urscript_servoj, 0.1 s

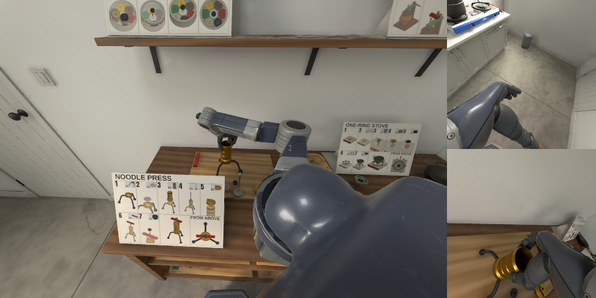R joints 64 85 -90 78 50 -100 105, 491 -506 203, 0 0 -100, -5 -100 0, 46, tips 16 16 124, 24 77 125, 6 78 125, -10 43 55, -22 42 51. L joints 99 85 -41 110 81 -106 107, 366 458 433, 61 -37 -70, -10 -91 40, 96, tips 15 12 123, 21 -106 124, 4 -106 125, -13 -107 122, -28 -104 102. Torso joints 597. Base. Head -47 40. Camera 92 -61 688, 52 -56 -65, -73 -69 0
servoj([1.1118, 1.4903, -1.5687, 1.3676, 0.8683, -1.7422, 1.8325]) # right
rq_move(132) # right
set_thumb([0.016, 0.016, 0.124]) # right
set_index([0.024, 0.077, 0.125]) # right
set_middle([0.006, 0.078, 0.125]) # right
set_ring([-0.010, 0.043, 0.055]) # right
set_little([-0.022, 0.042, 0.051]) # right
servoj([1.7273, 1.4851, -0.7096, 1.9169, 1.4199, -1.8540, 1.8650]) # left
rq_move(0) # left
set_thumb([0.015, 0.012, 0.123]) # left
set_index([0.021, -0.106, 0.124]) # left
set_middle([0.004, -0.106, 0.125]) # left
set_ring([-0.013, -0.107, 0.122]) # left
set_little([-0.028, -0.104, 0.102]) # left
set_torso([0.597])
set_base([0.000, 0.000, 0.0000])
set_head([-0.8142, 0.7001])

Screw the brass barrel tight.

servoj([1.1134, 1.4849, -1.5713, 1.3649, 0.8694, -1.7414, 1.8286]) # right
rq_move(173) # right
set_thumb([0.016, 0.050, 0.114]) # right
set_index([0.022, 0.060, 0.122]) # right
set_middle([0.006, 0.061, 0.120]) # right
set_ring([-0.010, 0.042, 0.056]) # right
set_little([-0.022, 0.041, 0.051]) # right
servoj([1.7273, 1.4865, -0.7084, 1.9171, 1.4210, -1.8548, 1.8658]) # left
set_base([0.000, 0.000, -0.0002])
set_head([-0.8126, 0.7001])
